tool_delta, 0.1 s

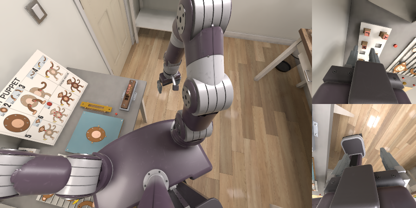R 70 637 397, 0 100 0, 92 0 40, 94. L -714 684 10, 0 100 0, 100 0 -8, 36. Base. Camera 762, 0 91 42, 100 0 0

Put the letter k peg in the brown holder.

R500500500 L500501507 B500500500
